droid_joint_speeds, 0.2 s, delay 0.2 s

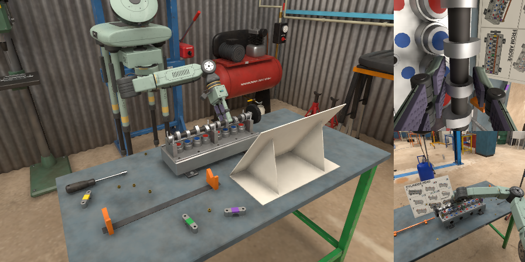R joints 39 103 -77 110 -110 86 163, 805 138 151, 62 0 -79, 79 -1 62, 31. Torso joints 600. Base. Camera 1648 -494 652, -77 44 -47, 51 86 -3

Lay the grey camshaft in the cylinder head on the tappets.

[0.01, -0.03, -0.04, 0.01, -0.04, -0.02, 0.01, 0.84, 0.000, 0.000, 0.000, 0.00]
